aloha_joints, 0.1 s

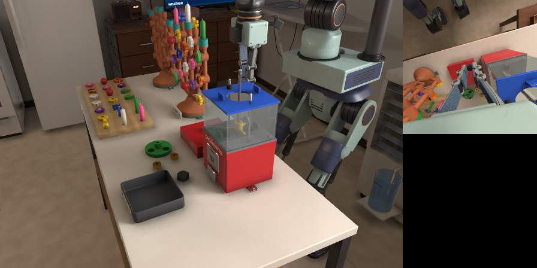R joints -10 13 0 117 0 49 19, 428 71 206, 0 0 -100, 16 99 0, 15. Torso joints 308. Base. Camera 1033 771 578, -46 -73 -51, -84 55 -3
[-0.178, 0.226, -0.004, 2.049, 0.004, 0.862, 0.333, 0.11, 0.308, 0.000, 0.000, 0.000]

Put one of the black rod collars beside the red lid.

[-0.162, 0.302, -0.010, 2.132, 0.005, 0.701, 0.311, 0.05, 0.308, 0.000, 0.000, 0.000]
